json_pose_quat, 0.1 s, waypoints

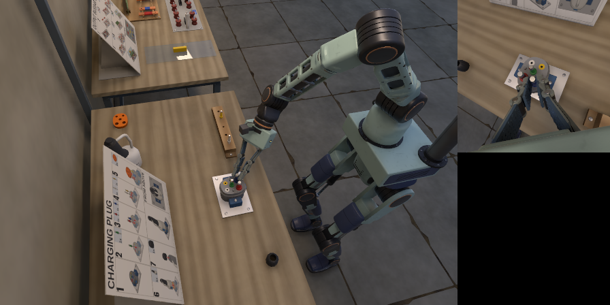R 527 -3 101, 45 35 -82, 61 -79 0, 12. Base. Camera 745 565 999, -18 -58 -79, -97 24 4
{"arm": {"position": [0.527, -0.003, 0.101], "rotation": [0.098, -0.903, -0.308, -0.282], "gripper": 0.012}, "base": [0.000, 0.000, 0.000]}

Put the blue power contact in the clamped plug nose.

{"arm": {"position": [0.527, -0.003, 0.099], "rotation": [0.098, -0.905, -0.307, -0.279], "gripper": 0.000}, "base": [0.000, 0.000, 0.001]}
